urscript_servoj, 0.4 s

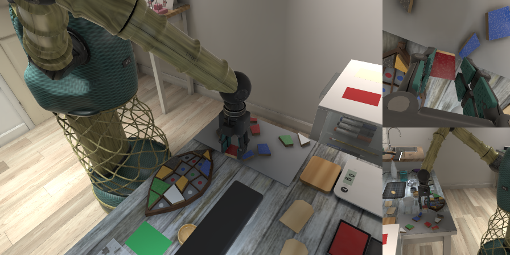R joints 134 27 21 106 -51 -45 -39, 733 -246 68, 0 0 -100, 97 -23 0, 44. Torso joints 531. Camera 867 -811 668, -34 68 -65, 93 36 -10
servoj([2.3384, 0.4645, 0.3736, 1.8452, -0.8896, -0.7854, -0.6813])
rq_move(155)
set_torso([0.531])

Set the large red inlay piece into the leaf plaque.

servoj([2.4563, 0.5559, 0.1959, 1.9526, -0.9118, -0.7261, -0.5220])
rq_move(169)
